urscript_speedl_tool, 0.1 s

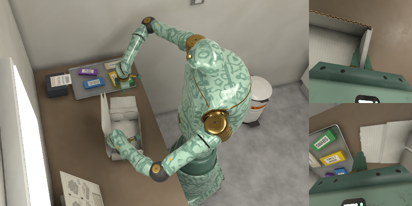R -94 1631 1253, -3 100 7, 27 8 -96, 0. L -24 1679 856, 38 92 4, 11 0 -99, 9. Base. Camera 1705, 4 81 58, 100 -5 0

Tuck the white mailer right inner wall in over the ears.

speedl(in_tool([-0.004, -0.053, 0.153, 0.02, -0.02, 0.39]), a=5) # right
rq_move(254) # right
speedl(in_tool([0.000, 0.000, 0.000, 0.00, 0.00, 0.00]), a=5) # left
rq_move(255) # left
set_base([0.000, 0.000, 0.00])
